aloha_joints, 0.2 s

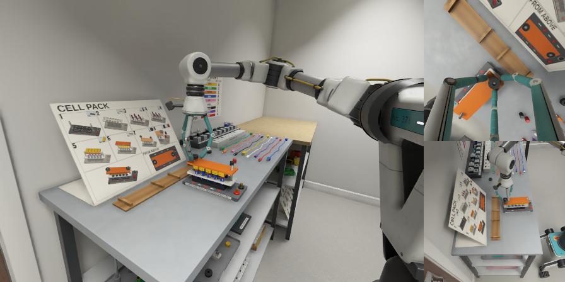R joints 119 44 -107 94 -75 88 -48, 557 -167 97, 0 0 -100, 10 -100 0, 37, tips 0 -24 199, 22 12 199, -22 13 199. Torso joints 259. Base. Camera 278 393 325, 35 -90 -27, -93 -37 5
[2.069, 0.766, -1.865, 1.636, -1.313, 1.530, -0.843, 0.21, 0.000, -0.024, 0.199, 0.022, 0.012, 0.199, -0.022, 0.013, 0.199, 0.259, 0.000, 0.000, 0.000]

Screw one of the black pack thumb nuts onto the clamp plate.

[2.027, 0.775, -1.804, 1.636, -1.341, 1.561, -1.520, 0.21, 0.000, -0.024, 0.199, 0.022, 0.012, 0.199, -0.022, 0.013, 0.199, 0.258, 0.000, 0.000, 0.000]
